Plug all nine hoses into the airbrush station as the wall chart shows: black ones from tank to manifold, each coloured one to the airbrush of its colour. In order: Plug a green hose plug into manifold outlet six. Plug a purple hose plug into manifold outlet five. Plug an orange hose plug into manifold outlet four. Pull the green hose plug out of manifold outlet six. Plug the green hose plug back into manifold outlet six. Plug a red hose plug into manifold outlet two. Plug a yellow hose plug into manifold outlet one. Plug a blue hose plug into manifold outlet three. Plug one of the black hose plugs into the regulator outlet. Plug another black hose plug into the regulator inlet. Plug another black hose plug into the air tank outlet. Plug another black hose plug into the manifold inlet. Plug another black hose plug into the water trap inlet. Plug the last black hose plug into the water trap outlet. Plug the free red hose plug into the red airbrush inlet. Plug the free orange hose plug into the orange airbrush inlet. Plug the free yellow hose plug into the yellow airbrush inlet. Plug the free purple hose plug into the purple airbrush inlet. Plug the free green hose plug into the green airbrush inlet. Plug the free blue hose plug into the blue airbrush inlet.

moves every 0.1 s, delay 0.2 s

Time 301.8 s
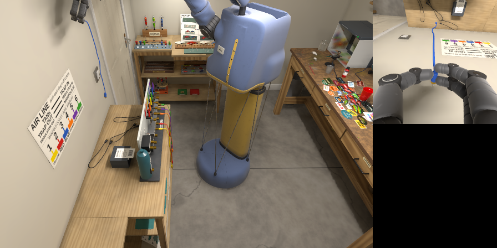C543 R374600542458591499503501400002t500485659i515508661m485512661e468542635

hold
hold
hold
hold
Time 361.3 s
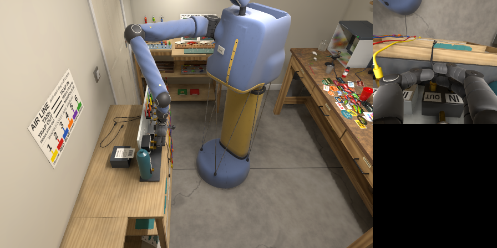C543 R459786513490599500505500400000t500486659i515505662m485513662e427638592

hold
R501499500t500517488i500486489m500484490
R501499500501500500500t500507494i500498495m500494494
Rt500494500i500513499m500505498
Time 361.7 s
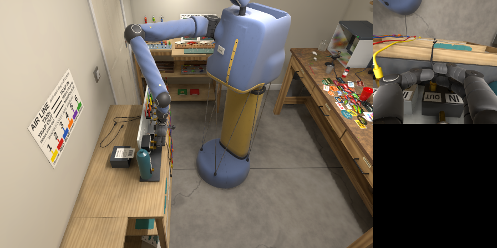C543 R459786513490599500505500400000t500486659i515505662m485513662e427638592

Rt500490500m500509499
Rt500489501i500515498m500510500
R502498500t500493500i500510499m500507501
R504497500t500498499i500505499m500502500
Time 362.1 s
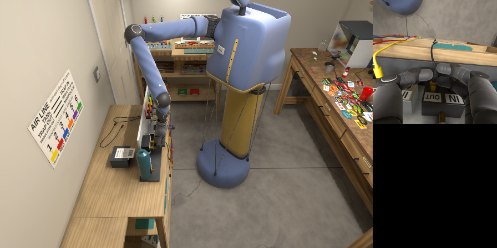C543 R459786513490599501505501400007t500484658i515512661m485515660e427638591

R505493500500499500500
R509483500500496500500i500499500
R514472500500493500500e503480501
R518459500500485500500e505468502
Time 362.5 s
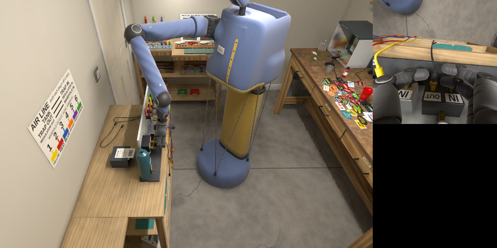C543 R460785513490599501506501400024t500476658i515523660m485523660e427638591

R520450500500476500500e506460505
R518446500500470500500e506457509
R517446500501467500500e507457511
R515446499501466499500e507458514
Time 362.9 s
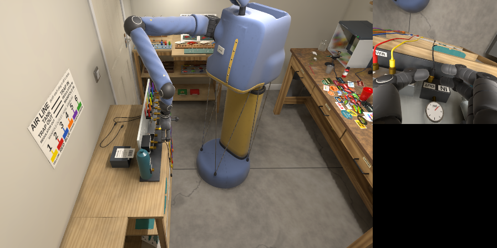C543 R466769514490599498527501404024t500476658i515522660m485522660e429624593

R514446499501466499500e508458516
R512445500501466499500e508458519
R509445501501466499500e507460522
R500447504501466499500e505463527
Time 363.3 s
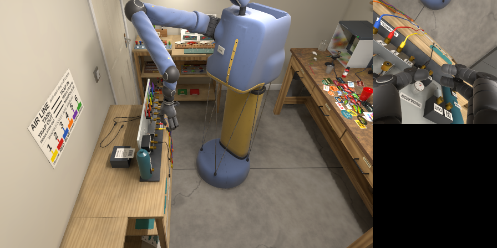C543 R473747514492599493569501428024t500476658i515522660m485522660e432605599

R490452508501466499500e501468533
R476461512500466499500e497475538
R464471516500466499500e494482540
R455483518501466499500e491490538
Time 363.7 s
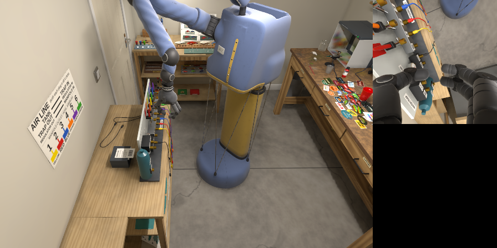C543 R473726516496600491596501470024t500476658i515522660m485522660e435588610

R451491519501466500500e491496533
R451496518500466500500e492498528
R450497518500465500500e494497524
R450498519500465500500e496497519
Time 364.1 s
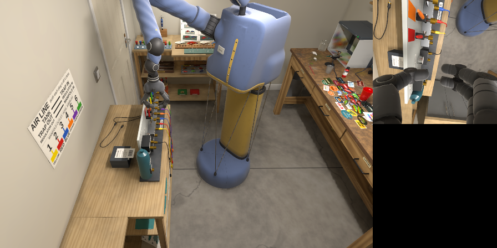C543 R455718523502600491598500520024t500476658i515522660m485522660e431583626

R449499520500466500500e498497514
R450498519500466501500
R450499519500466501500
R452502518500466501500
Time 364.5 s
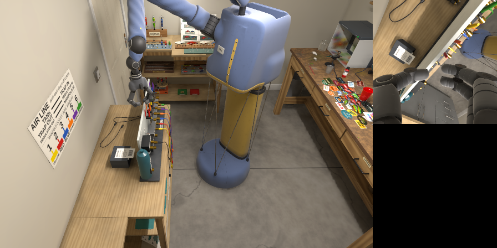C543 R435717529506600492580500560024t500476658i515522660m485522660e429580635

R453505517501467501500e494511499
R455512515501467501500e484526499
R457521514500466500500e478538499
R461531511500466500500e477544495
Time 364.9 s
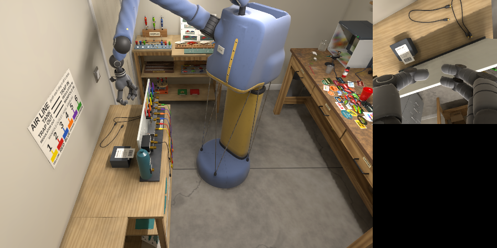C543 R411718537509600497536500593024t500476658i515522660m485522660e429580637

R468539508500466501500e478548490
R476545504500466502500e479551487
R482548502500466501500e481554486
R485551501500465501500e483556486
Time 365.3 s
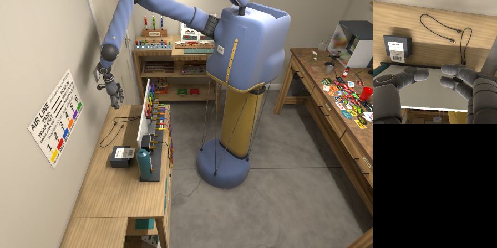C543 R393731541510599501487500599024t500476658i515522660m485522660e420597636

R486551500500465501500e486556486
R486552500500465501500e488557487
R486552499500466501500e490558488
R487551500499466501500e495546483
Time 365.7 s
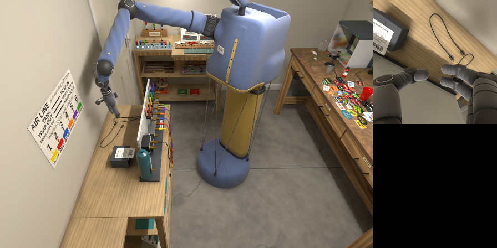C543 R385752542508599506440500580024t500476658i515522660m485522660e413618631

R489550500499467501500
R491545499499471501500
R493540499500476501500
R496531499500484501500
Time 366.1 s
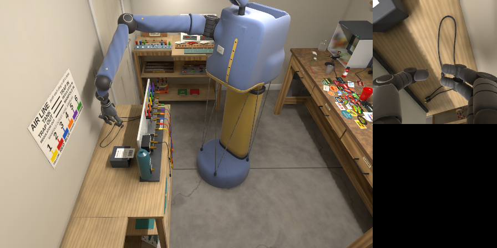C543 R378774542505600509409501542024t500476658i515522660m485522660e411636625

R498523500499491501500
R500512500
hold
R502498499500500501500
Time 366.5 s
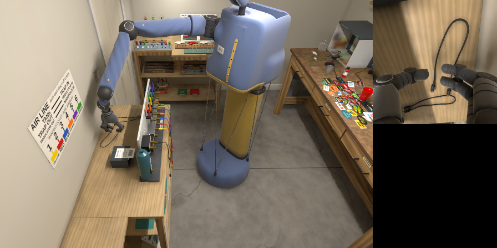C543 R375789542502599510402501518024t500476658i515522660m485522660e413643619

hold
hold
R502491502
R503483507
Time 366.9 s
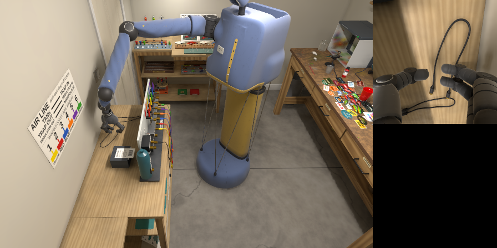C543 R375790542502600509402500517024t500476658i515522660m485522660e413644618

R507480521499502500500
R512485537499504500500
R514493548500506500500
R515500549500507500500
